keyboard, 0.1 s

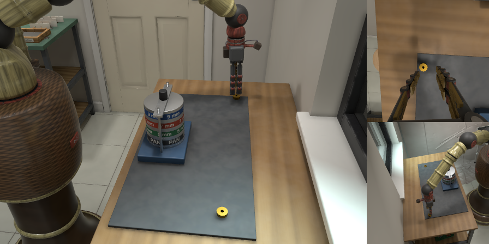R 190 632 1163, 4 100 -1, -3 -1 -100, 49. Base. Camera 709, -1 57 82, 100 3 0

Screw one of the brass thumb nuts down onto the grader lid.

> d5 f5 w5 j1
